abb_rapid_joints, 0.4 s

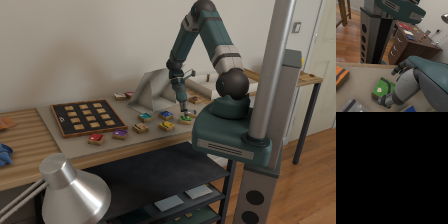R joints 46 45 102 67 -150, 298 -291 70, -23 -19 -95, -34 93 -10, 45, tips 15 6 125, 15 88 125, 6 44 74. Torso joints 660. Base. Camera -82 1109 708, 29 -86 -41, -93 -35 8
MoveAbsJ [46.1,45.3,102.4,66.9,-150.0], vmax, fine, tool0;
g_MoveTo 44.8;
Set_thumb [14.9,5.9,124.5];
Set_index [15.0,87.5,125.5];
Set_middle [6.4,43.9,73.7];
Set_torso [659.8];
Set_base [0.0,0.0,0.0];

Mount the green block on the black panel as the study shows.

MoveAbsJ [46.4,46.4,101.1,67.7,-151.6], vmax, fine, tool0;
g_MoveTo 44.7;
Set_thumb [14.9,5.3,124.5];
Set_index [15.0,88.1,125.4];
Set_middle [6.5,43.6,73.1];
